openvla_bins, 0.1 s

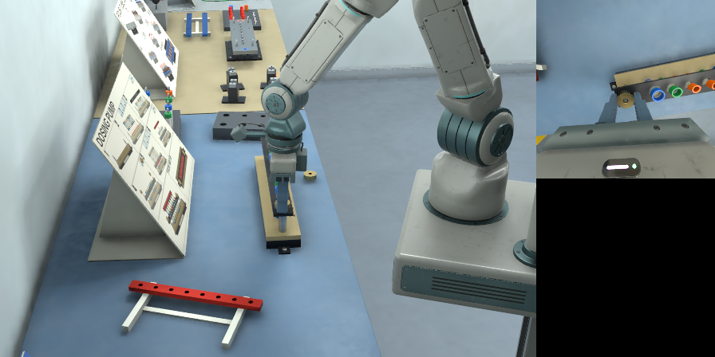R 28 46 1472, -1 88 48, 3 -48 88, 29. Base. Camera 844, -1 -88 -48

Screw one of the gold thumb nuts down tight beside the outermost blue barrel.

128 128 128 128 128 128 46 128 128 128
